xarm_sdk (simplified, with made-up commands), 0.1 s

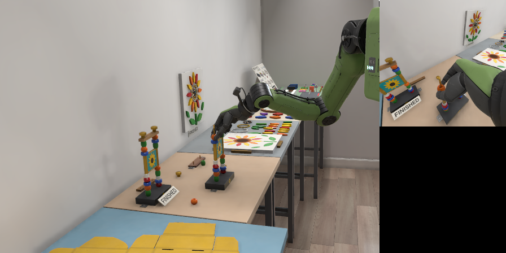R 497 -382 195, 61 12 -78, 17 -99 -2, 9, tips 16 30 124, 16 64 126, 7 44 67, -10 42 59. Base. Camera 724 994 554, -10 -97 -22, -99 11 -6
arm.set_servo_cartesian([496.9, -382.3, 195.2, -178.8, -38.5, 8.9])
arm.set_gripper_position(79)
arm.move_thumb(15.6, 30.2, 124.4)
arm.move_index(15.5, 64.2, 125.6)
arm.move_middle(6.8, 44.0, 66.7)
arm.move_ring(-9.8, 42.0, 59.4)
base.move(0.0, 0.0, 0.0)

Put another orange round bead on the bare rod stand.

arm.set_servo_cartesian([496.5, -382.1, 196.8, -178.9, -38.5, 8.9])
arm.set_gripper_position(50)
arm.move_thumb(16.6, 31.2, 123.9)
arm.move_index(15.5, 62.2, 125.1)
arm.move_middle(6.8, 44.0, 66.9)
arm.move_ring(-9.9, 41.9, 59.5)
